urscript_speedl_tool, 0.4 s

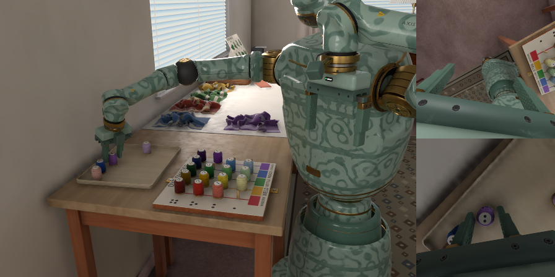R -344 487 1176, -21 95 21, 71 0 70, 42. L 240 248 696, 0 100 0, -51 0 86, 110. Base. Camera 524, -1 35 94, 100 3 0

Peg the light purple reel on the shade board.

speedl(in_tool([-0.002, -0.001, 0.005, -0.01, 0.00, 0.00]), a=5) # right
rq_move(197) # right
speedl(in_tool([0.000, 0.000, 0.000, 0.00, 0.00, 0.00]), a=5) # left
rq_move(0) # left
set_base([0.000, 0.000, 0.000])
